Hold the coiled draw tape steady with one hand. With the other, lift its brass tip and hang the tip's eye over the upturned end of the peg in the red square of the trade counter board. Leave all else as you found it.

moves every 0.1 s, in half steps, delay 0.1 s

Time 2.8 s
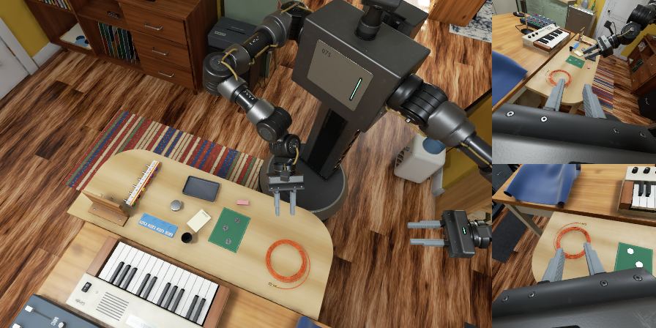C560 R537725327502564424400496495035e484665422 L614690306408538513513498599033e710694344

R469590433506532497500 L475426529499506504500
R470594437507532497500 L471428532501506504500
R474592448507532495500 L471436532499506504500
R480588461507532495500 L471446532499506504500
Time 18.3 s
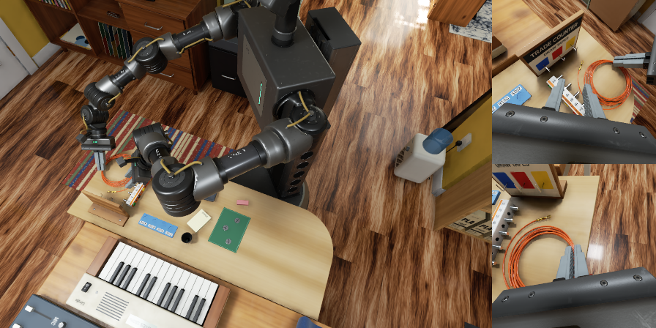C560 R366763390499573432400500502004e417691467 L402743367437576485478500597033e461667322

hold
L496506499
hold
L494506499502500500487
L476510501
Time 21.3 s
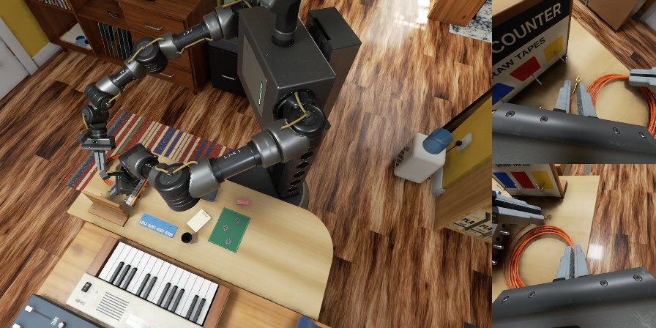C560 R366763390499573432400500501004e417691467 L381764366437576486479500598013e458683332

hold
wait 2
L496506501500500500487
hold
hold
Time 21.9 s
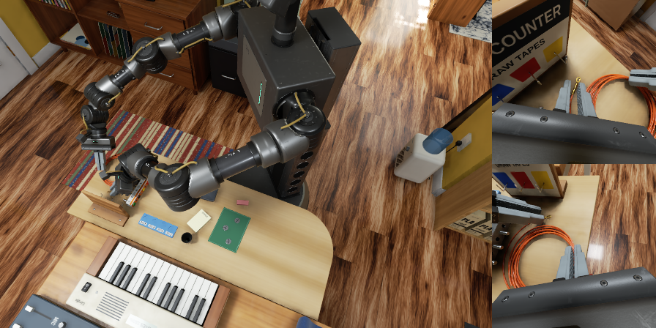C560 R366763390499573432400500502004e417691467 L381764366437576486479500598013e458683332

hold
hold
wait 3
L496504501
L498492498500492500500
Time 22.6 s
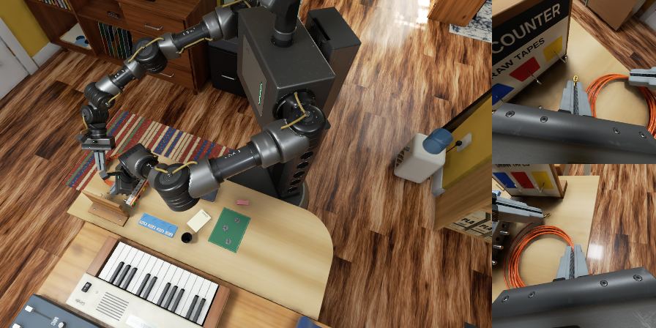C560 R366763390499573432400500502004e417691467 L381764366437576486479500598004e458683332

L501478496500480500500
L513460493500470498500
L529444490500462498500
L540442484500460498500
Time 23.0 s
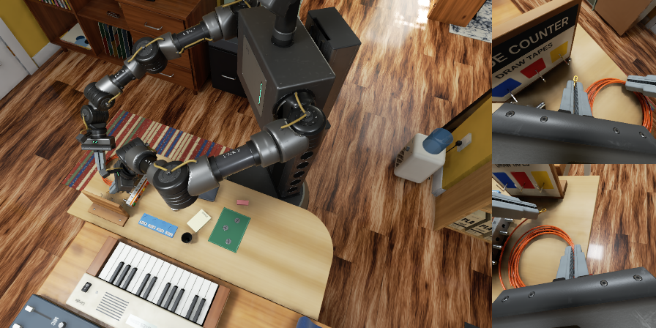C560 R366763390499573432400500502004e417691467 L382759366439576480468500595004e456681334

L545452479498458500500e483454530
L537472479498464500500e484454532
L523488479498472498500e486460525
L509502484500482498500e493474516
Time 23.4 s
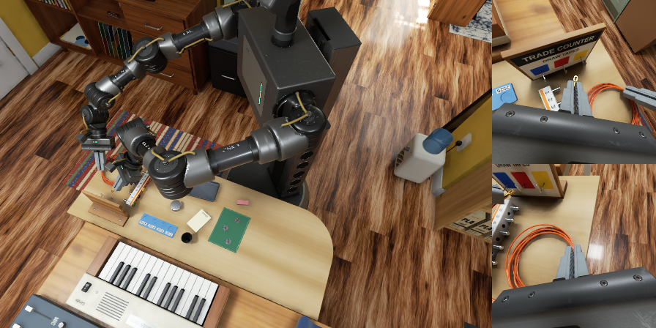C560 R366763390499573432400500501004e417691467 L391749363446576464445499583004e454675338

hold
hold
L496504499
hold
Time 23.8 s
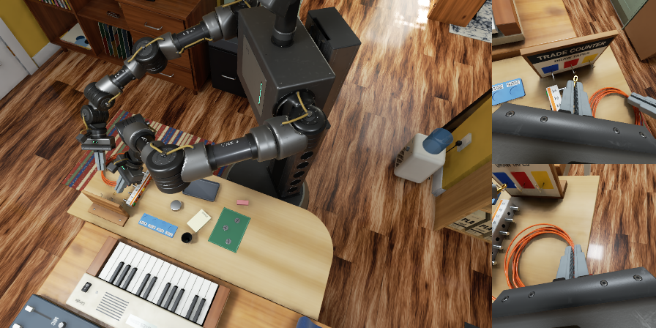C560 R366763390499573432400500502004e417691467 L393748361449576460438500579004e453673340

L493506497
L488508490
L481508483e501480494
L481508485e499474496
L486506490e500474498
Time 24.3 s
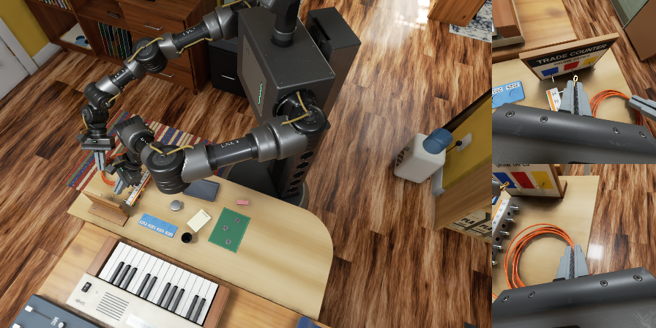C560 R366763390499573432400500502004e417691467 L391749359449576460438500579004e453673340

L491506496
hold
hold
hold
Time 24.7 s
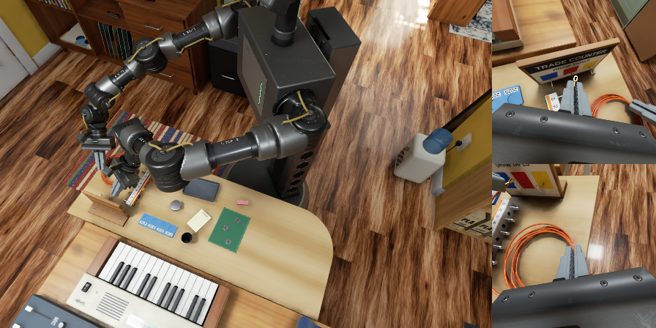C560 R366763390499573432400500502004e417691467 L390749358449576460438500579004e453671340

hold
L498506500
L498508500e500482502
L496510501e497476505
L496512501e497476505
L496514501
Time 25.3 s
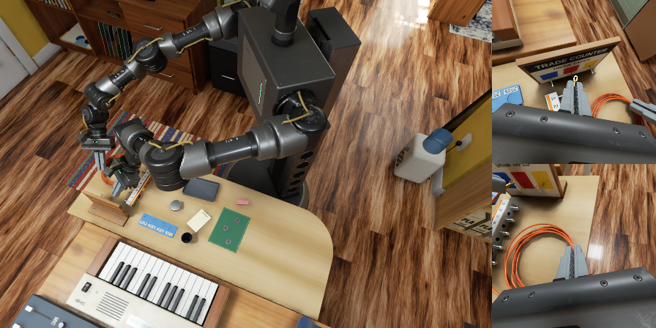C560 R366763390499573432400500502004e417691467 L390750358449576460438500579004e453670341

L496516499
L498518498
L496516499
hold
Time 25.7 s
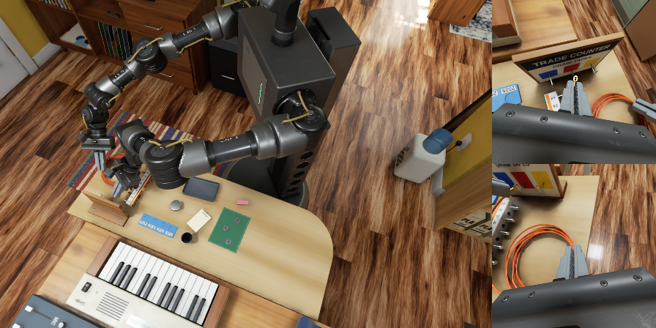C560 R366763390499573432400500502004e417691467 L390752358449576460438500579004e452670342

hold
hold
L496504499500498500518
hold
L496506501
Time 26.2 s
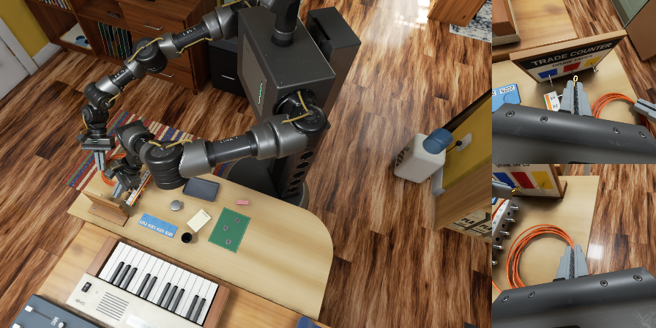C560 R366763390499573432400500502004e417691467 L390753358449576460438500579004e452671342

hold
hold
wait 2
L496502501
L498498500
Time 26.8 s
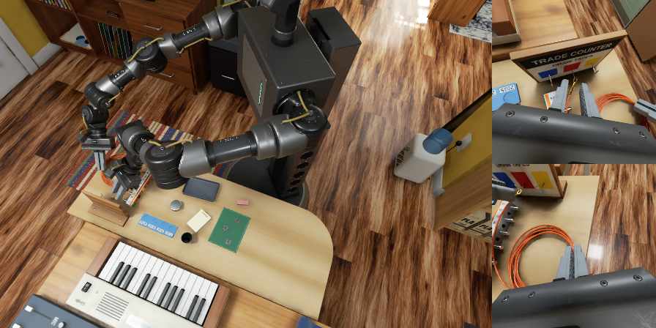C560 R366763390499573432400500502004e417691467 L390753358449576460438500578022e452671342

L501488504
L503478506e500458502
L508462509e500430508
L510458510500500498500e499416516
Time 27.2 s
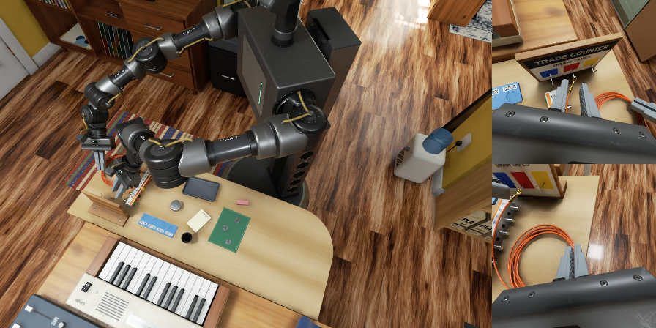C560 R366763390499573432400500502004e417691467 L391750359449576460438500578022e452668342

L505470507
hold
hold
hold
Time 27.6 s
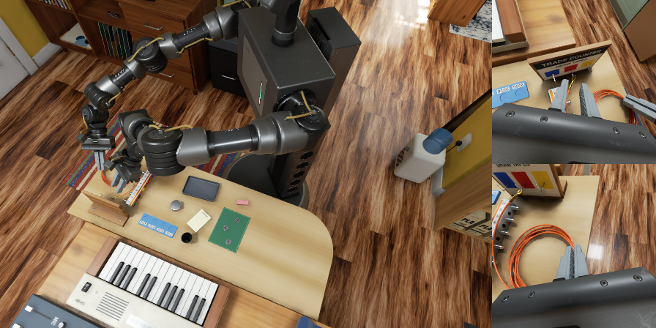C560 R366763390499573432400500502004e417691467 L393743360449576460438500578022e452659345

hold
hold
R489510496500500500531 L505488507e503460506
L512470512e505436513
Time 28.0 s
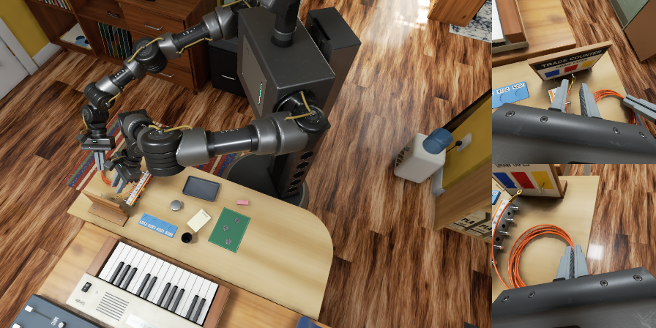C560 R366763390499573432400500502004e417691467 L393743360449576460438500578022e452659345

R491506496 L517456517e506422521
R491502498 L522454520e508424523
R491484496 L522452520e512420522
R491468498 L520452519e515416528
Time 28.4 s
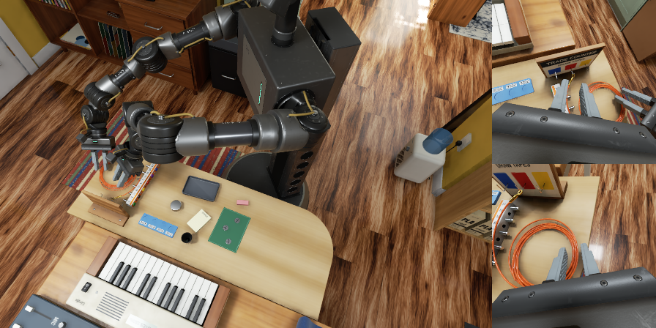C560 R366762390499573431400500501032e417691468 L397735363449576460438500579022e452648348

R491440508 L517456517e517424525
R493422526 L517464515e516440517
R495418540 L510476512e515450513
R496430542 L506484509e513458514
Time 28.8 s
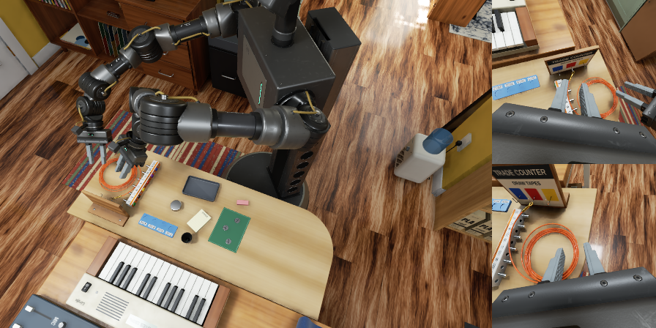C560 R366751392498573432400499502035e413683477 L401726366449576460438500578022e454637352

R495460527 Le510468510
R494488509
hold
R493506497
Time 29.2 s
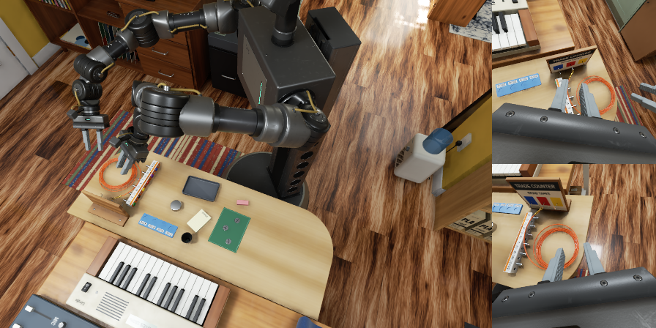C560 R366740399498573431400499502035e410677486 L403723368449576460438500578022e455633354

hold
hold
hold
hold
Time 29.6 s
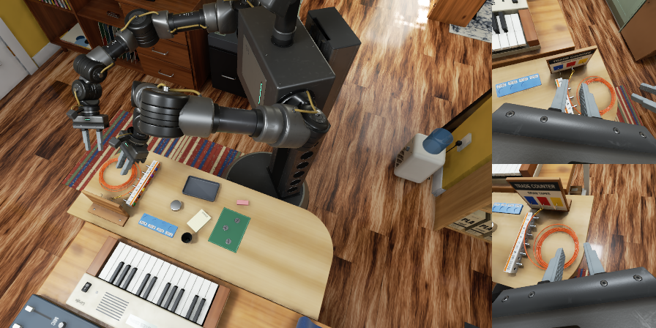C560 R366740399499573432400500502035e410677486 L402723368449576460438500578022e455633354

hold
hold
hold
hold
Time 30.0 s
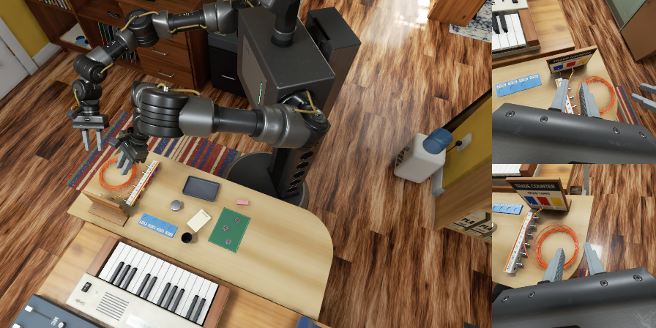C560 R366740399499573432400500502035e410677486 L402723368449576460438500578022e455633354

hold
hold
hold
hold
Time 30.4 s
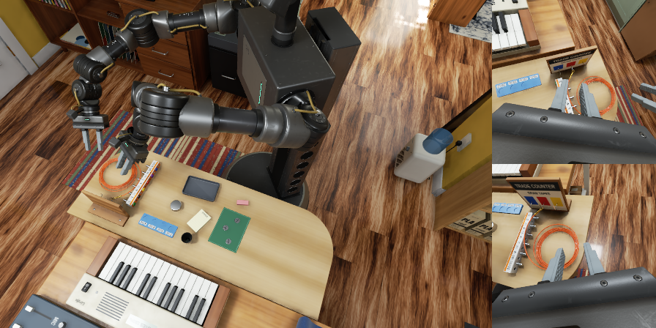C560 R366740399499573432400500502035e410677486 L402723368449576460438500578022e455633354

done
